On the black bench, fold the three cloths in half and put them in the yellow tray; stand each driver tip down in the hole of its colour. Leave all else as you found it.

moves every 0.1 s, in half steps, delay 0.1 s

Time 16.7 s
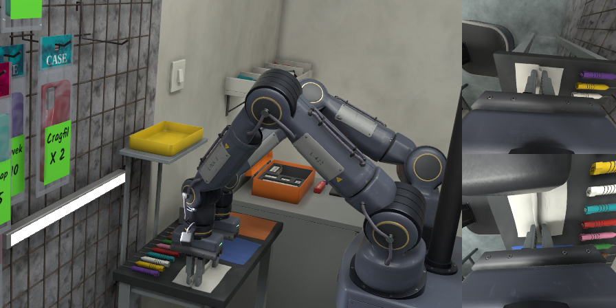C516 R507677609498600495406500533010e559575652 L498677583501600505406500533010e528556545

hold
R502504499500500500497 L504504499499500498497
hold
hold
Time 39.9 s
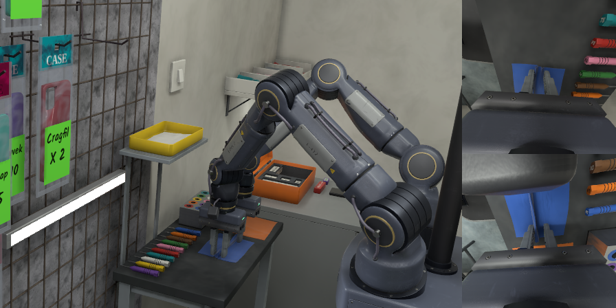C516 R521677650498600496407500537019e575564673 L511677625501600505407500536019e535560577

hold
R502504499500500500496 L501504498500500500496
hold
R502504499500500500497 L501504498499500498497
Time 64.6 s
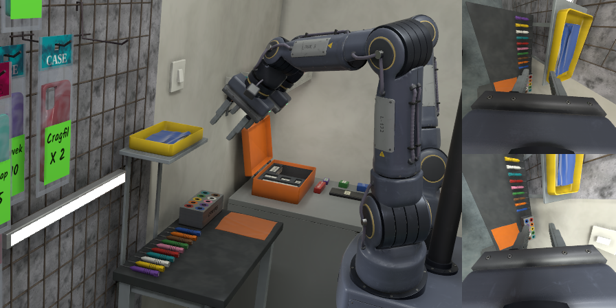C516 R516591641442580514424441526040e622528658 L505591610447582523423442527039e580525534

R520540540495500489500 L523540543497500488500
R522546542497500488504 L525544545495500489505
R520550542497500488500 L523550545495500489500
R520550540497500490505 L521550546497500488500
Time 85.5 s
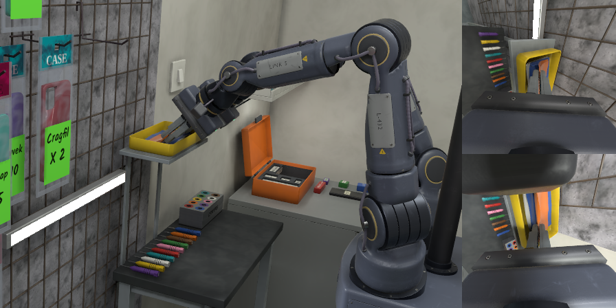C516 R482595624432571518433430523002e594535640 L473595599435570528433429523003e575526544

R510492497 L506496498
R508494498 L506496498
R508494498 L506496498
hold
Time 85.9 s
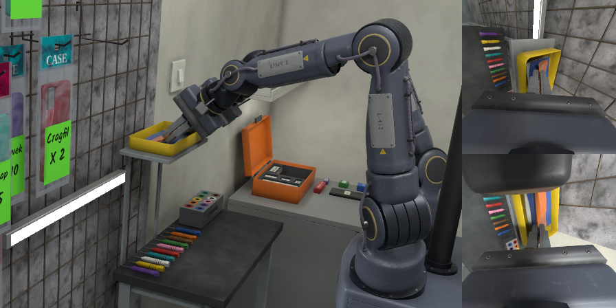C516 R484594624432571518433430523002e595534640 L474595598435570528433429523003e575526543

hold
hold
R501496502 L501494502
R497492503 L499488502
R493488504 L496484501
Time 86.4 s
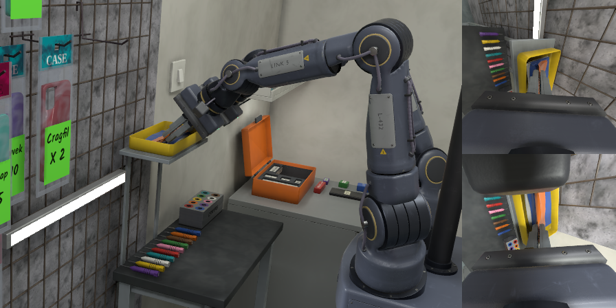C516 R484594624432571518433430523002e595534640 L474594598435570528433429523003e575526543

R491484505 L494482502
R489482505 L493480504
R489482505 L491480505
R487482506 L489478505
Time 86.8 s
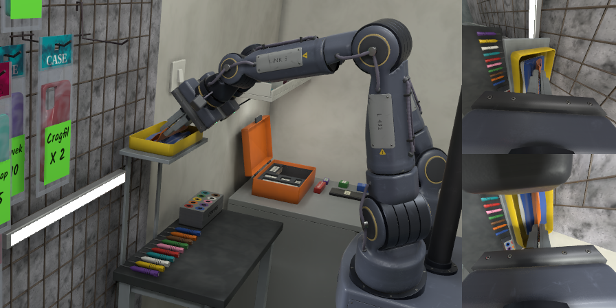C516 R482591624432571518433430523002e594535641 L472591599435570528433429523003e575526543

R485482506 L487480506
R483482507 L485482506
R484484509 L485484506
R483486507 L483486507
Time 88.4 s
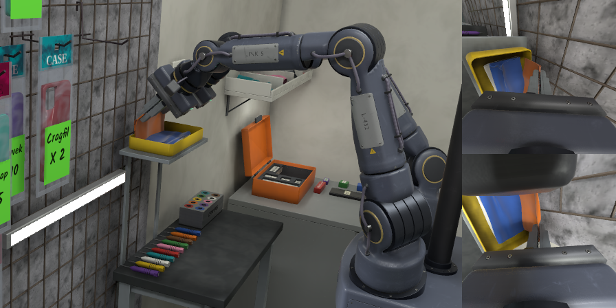C516 R467586629432571518433430523002e583542640 L458586604435570528433429523003e565530552

R506500498 L506500498
R508502498 L508502498
R512502497 L512502497
R515504496 L513502496
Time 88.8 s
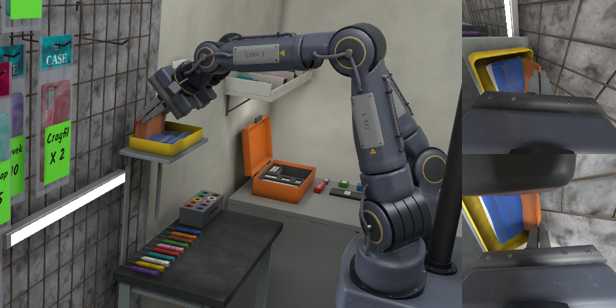C516 R468587629432571518433430523002e583542640 L459587604435570528433429523003e566529551

R517506495 L517504495
R517504495 L519506495
R517504495 L519506495
R519506495 L517506495
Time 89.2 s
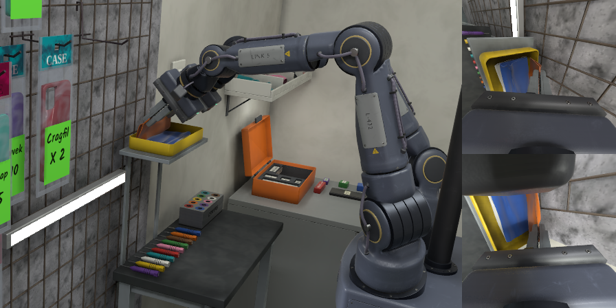C516 R471588628432571518433430523002e586540640 L462588603435570528433429523003e568528550

R519506495 L517506495
R517508495 L517506495
R515510496 L517508495
R515508496 L515510496
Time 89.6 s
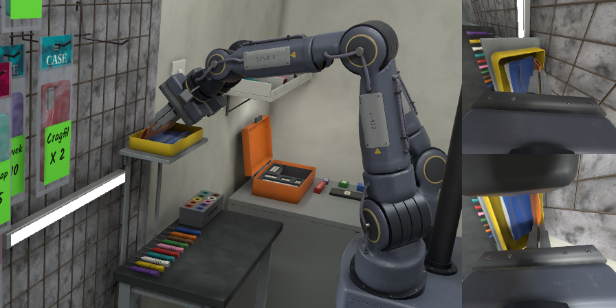C516 R475590627432571518433430523002e588538640 L466590601435570528433429523003e570528548

R515508496 L515510494
R515512496 L515510496
R515512496 L515510496
R515512496 L513512496
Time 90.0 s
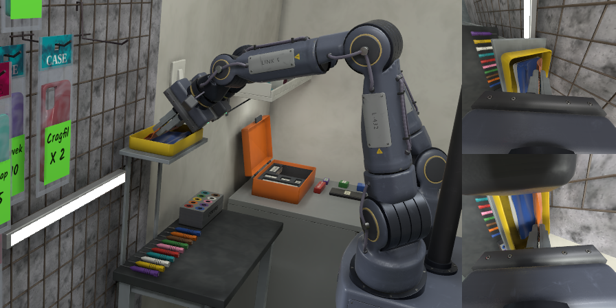C516 R477593626432571518433430522002e590537640 L469593600435570528433429523003e572527547

R513510496 L512510497
R510508499 L512508497
R508506500 L510506497
R506504498 L506504498
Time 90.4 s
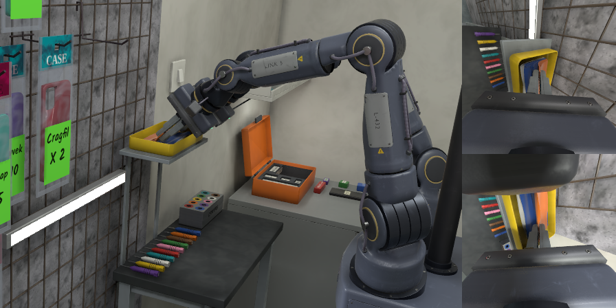C516 R479595625432571518433430523002e592536640 L471595600435570528433429523003e573527546

hold
hold
hold
R502496501500500500516 L502496501500500500516
R501496502 L501496502
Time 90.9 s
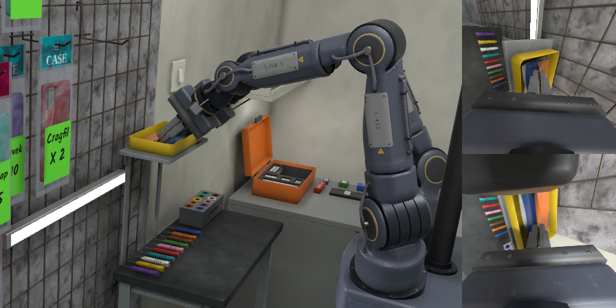C516 R480596625432571518433430523002e592536640 L471596599435570528433429523003e573527546

R500496500
hold
hold
hold
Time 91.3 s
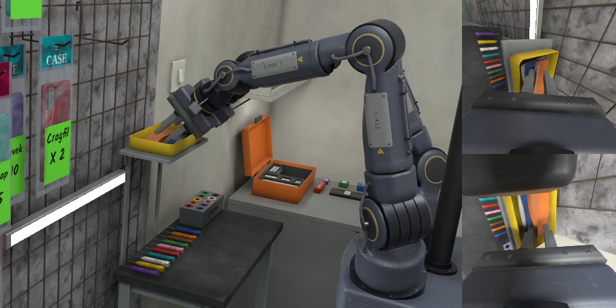C516 R479595625432571518433430523018e592536640 L471595600435570528433429523019e573527546

R506496500 L506494498
R510492499 L512492497
R515490496 L515490496
R517490493 L517490495
R519488493 L517488493
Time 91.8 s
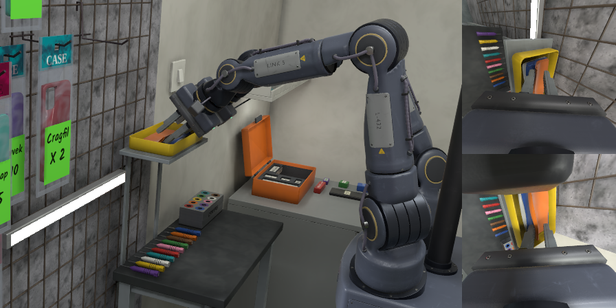C516 R481594625432571518433430523018e593535640 L472594599435570528433429523019e574526545

R519486495 L519486495
R521482494 L521482494
R523480493 L523480493
R523478492 L523478492
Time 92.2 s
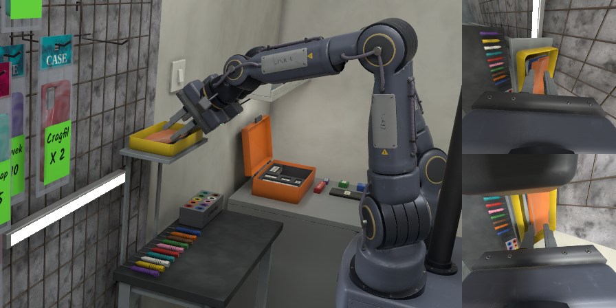C516 R485591623432571518433430522018e596533640 L476591598435570528433429523019e577525541

R523476492 L523474492
R521476494 L521476494
R519478495 L519478495
R515482496 L515482496
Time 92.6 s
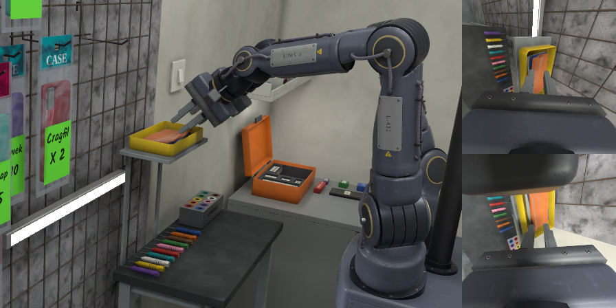C516 R489587622432571518433430523018e600531641 L480587596435570528433429523019e581525536

R512486497 L512486497
R508492498 L508492500
hold
hold
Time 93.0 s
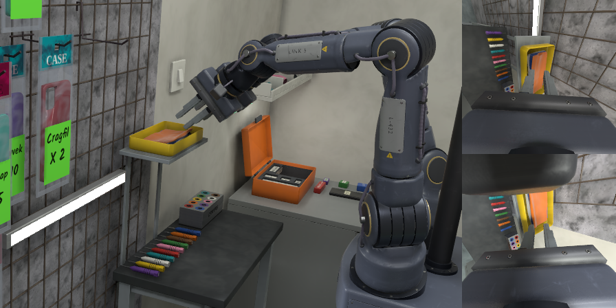C516 R491584621432571518433430523018e602531641 L482584596435570528433429523019e582525533

hold
R512502499502498499500 L511498488499500498503
R526506495506496498500 L522498475499500498506
R537510492510494499500 L530500460499500496500
R545514489514494498500 L536500450496500495508
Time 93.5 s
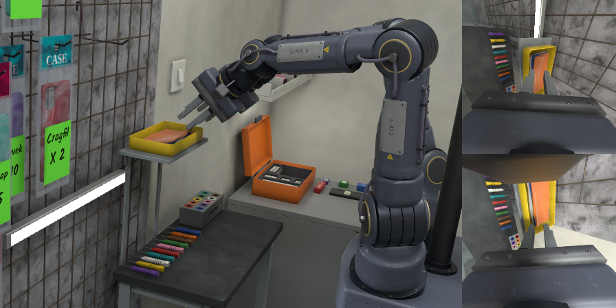C516 R494585621432571519432430520018e604530641 L484584593436571528433430523022e583526529

R543520490517492495500 L537502446496500495500
R535524492517488493500 L532502445498500494504
R523532492519484493500 L525502447498500494500
R514536492521480492500 L519504451497500497505e492530434
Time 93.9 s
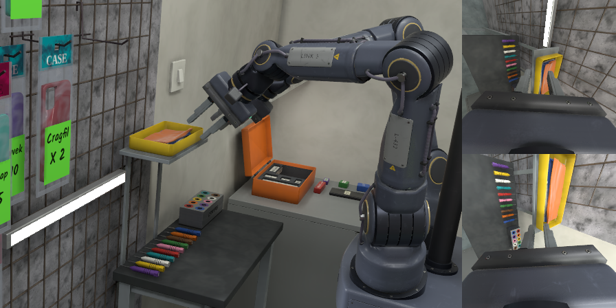C516 R501588619433570522429430509018e609528641 L491584583438574527430433524035e583530511

R510540493521480492500 L516506454497500497500e491530440
R508542492519480493500 L513508457499500496504
R507546490519478495500 L511510459499500496500
R507548488519478495500 L511510459499500496505
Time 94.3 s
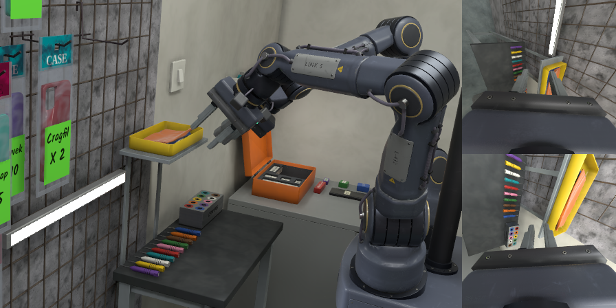C516 R504597617433571523426434488018e607528640 L495585572440576526428435525044e582537498

R504552486521478492500 L509510460499500496500
R503552487521480492500 L508512462497500497504
R501554487519480493500 L507514465497500497500
R503554487519480493500 L506514463499500496504
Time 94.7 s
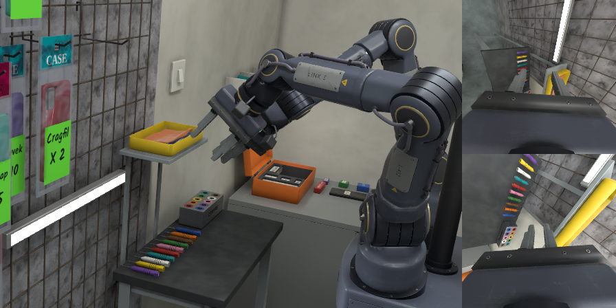C516 R505610614433571523427443464018e602530636 L496589562443578526426438526052e583542490

R500554485519478495500 L506512463499500496500
R500554485519478495500 L508512462497500497505
R499554488519480493500 L508514462497500497500e505524474
R499552490521480492500 L506514463499500496506
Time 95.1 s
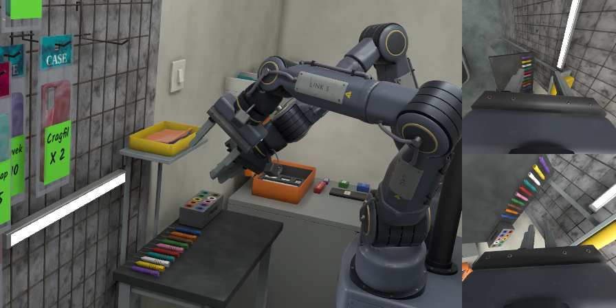C516 R504622610433570523432453444018e596533631 L497592554445580525424440527061e585546485

R495550489519478493500 L506514461499500496500
R493550490519478493500 L506514461499498496506
R487550491519480495500 L506516461498500494500
R483548490519480495500 L504518462496500495506
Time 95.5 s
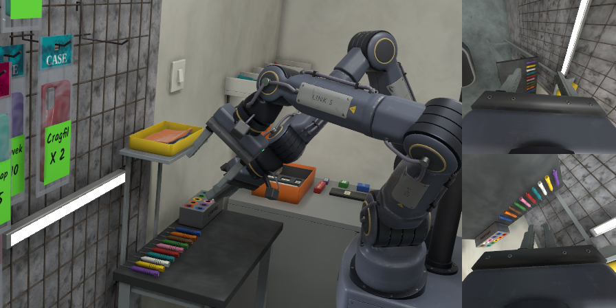C516 R503634608433571523440467428018e589538625 L498596545448582524423443527073e587551479

R478552489521478492500 L504518462497500497500
R477550494519480493500 L504516463499500496506
R478550496519480495500 L504518463499500496500e508522483
R475552499519478495500e467540472 L504518462499500496506e506522484
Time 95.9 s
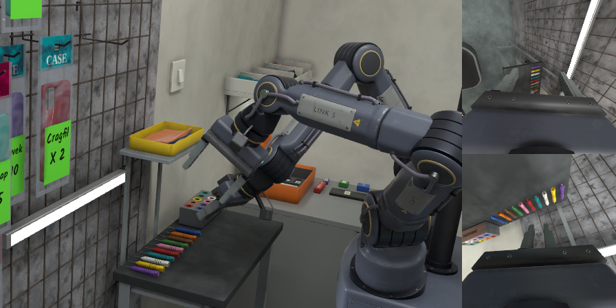C516 R498644606433571523449480416018e581545620 L499599538450584523421445528085e590555476

R476552503517480493500 L502516464499500496500e506518486
R474552505515482494500 L503516466497500497509e507514488
R468554511512488497500 L503516468497500497500e507516490
R464552512 L503514468499500498507
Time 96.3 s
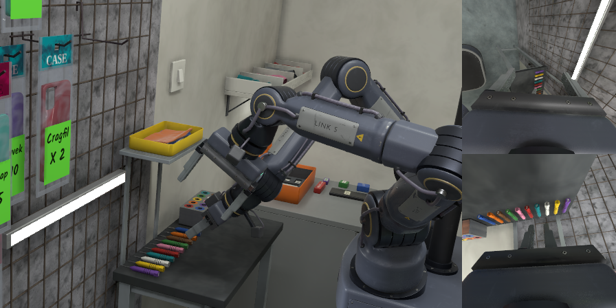C516 R491657606433571523463496407018e573554615 L499604528453586522419448528100e592559473

R465546514502498499500 L503512472499498498500
R466538514 L502508477499498498503
R476528511502498501500 L502504485
R486518508 L503504489
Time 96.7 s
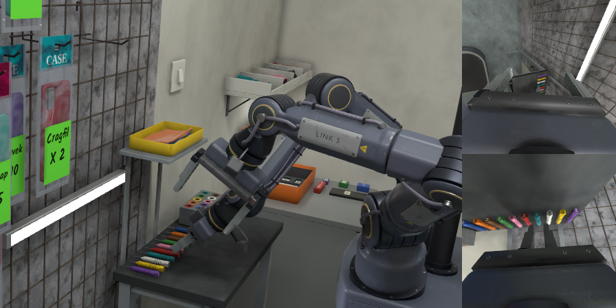C516 R484667608433571523466499406018e566564614 L499607523455586521418450528110e593562471

R493508504
hold
hold
hold
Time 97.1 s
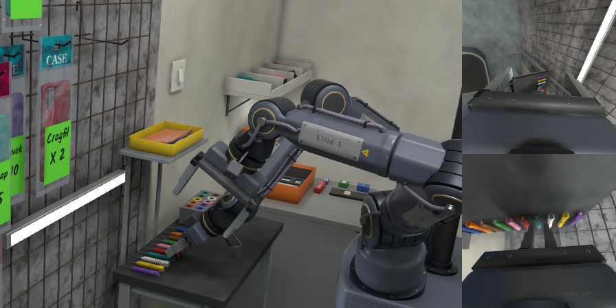C516 R481671609433570524467500406018e564567614 L499608520455587521418450528110e594563470

hold
hold
hold
L503498503
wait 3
R501500504
R499502504499500498500
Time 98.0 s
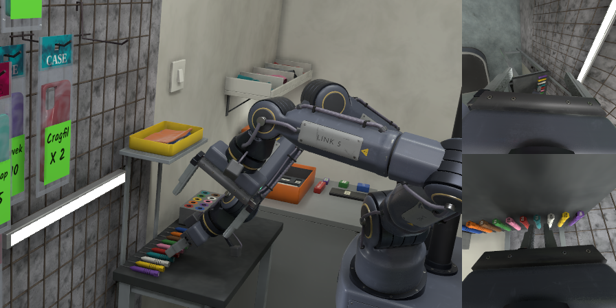C516 R481671609433570524467500406018e564567614 L499608521455587521418450528110e594563470

R497506505
R495508505
R493510506500498500500
R491510507
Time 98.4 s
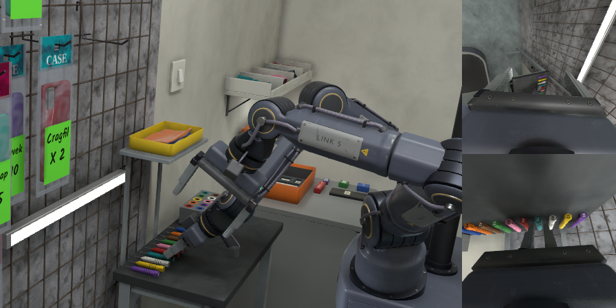C516 R479673610434571523467500406018e563568615 L499608521455587521418450528110e594563470

R491510505
R493510504
R495508504
R497502503
